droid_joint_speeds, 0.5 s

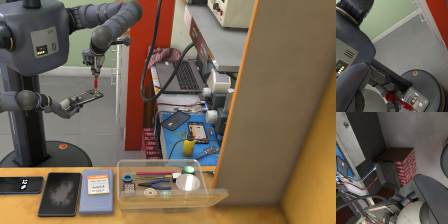R joints 48 66 -71 131 -84 27 -47, 391 -47 912, 8 99 15, 18 14 -97, 2, tips 15 36 124, 21 53 125, 3 53 126, -12 50 120, -27 49 109. L joints 110 7 -99 79 140 -115 -133, 413 20 1029, -4 -3 -100, 88 -47 -2, 0, tips 15 -39 124, 25 -54 126, 6 -54 125, -10 -43 56, -22 -42 51. Torso joints 612. Camera 1371 -853 1711, -47 69 -55, 78 61 10

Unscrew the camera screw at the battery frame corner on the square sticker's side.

[0.00, 0.00, 0.00, 0.00, 0.00, 0.00, 0.00, 1.00, 0.000, 0.000, 0.000, 0.000, 0.000, 0.000, 0.000, 0.000, 0.000, 0.000, 0.000, 0.000, 0.000, 0.000, 0.000, -0.03, 0.00, 0.00, 0.02, -0.02, 0.02, 0.00, 1.00, 0.000, 0.000, 0.000, 0.000, 0.000, 0.000, 0.000, 0.000, 0.000, 0.000, 0.000, 0.000, 0.000, 0.000, 0.000, 0.000]
